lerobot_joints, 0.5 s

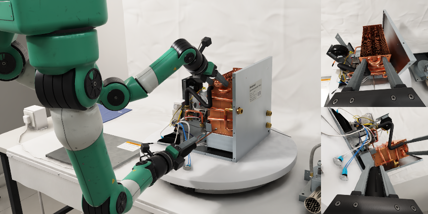R joints -33 8 78 -104 -19 -138, 491 26 178, 97 25 0, 11 -43 89, 28. L joints -25 59 65 148 78 33, 635 44 360, 79 21 -58, 26 -97 0, 49. Torso joints 291. Base. Camera -274 -864 689, 56 77 -30, 80 -60 -6
{"right_j1.pos": -32.7, "right_j2.pos": 7.6, "right_j3.pos": 77.7, "right_j4.pos": -104.3, "right_j5.pos": -18.7, "right_j6.pos": -138.4, "right_grip.pos": 35, "left_j1.pos": -24.9, "left_j2.pos": 58.7, "left_j3.pos": 65.1, "left_j4.pos": 147.7, "left_j5.pos": 78.5, "left_j6.pos": 32.9, "left_grip.pos": 62, "t1.pos": 290.8, "forward.pos": 0.0, "left.pos": 0.0, "turn_left.pos": 0.0}

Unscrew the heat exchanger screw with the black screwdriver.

{"right_j1.pos": -33.8, "right_j2.pos": 4.4, "right_j3.pos": 81.8, "right_j4.pos": -101.5, "right_j5.pos": -19.5, "right_j6.pos": -146.3, "right_grip.pos": 24, "left_j1.pos": -28.3, "left_j2.pos": 52.6, "left_j3.pos": 81.1, "left_j4.pos": 148.3, "left_j5.pos": 93.1, "left_j6.pos": 29.7, "left_grip.pos": 48, "t1.pos": 290.8, "forward.pos": 0.0, "left.pos": 0.0, "turn_left.pos": 0.0}
